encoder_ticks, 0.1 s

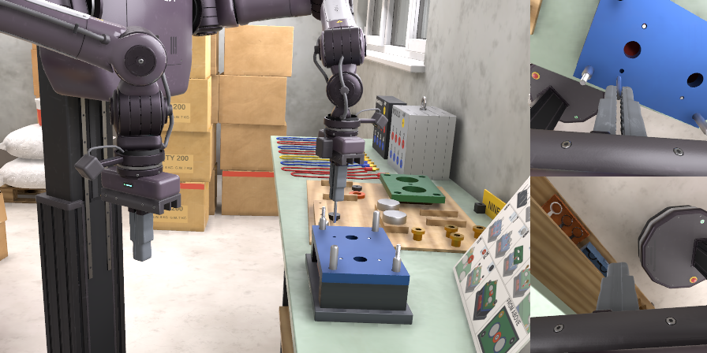R joints 104 71 -121 122 -72 -6 49, 370 -302 166, 0 0 -100, -100 0 0, 0. L joints 100 27 -115 94 -69 7 28, 491 118 177, -1 0 -100, 78 -63 -1, 4. Torso joints 842. Base. Camera 919 -878 491, -50 83 -26, 85 52 3
3227,2856,672,3438,1229,1980,2603,0,3186,2357,735,3121,1265,2133,2361,4,842,0,0,2048

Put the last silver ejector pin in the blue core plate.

3227,2857,672,3440,1228,1980,2604,0,3160,2344,728,3099,1285,2115,2355,0,842,0,0,2048
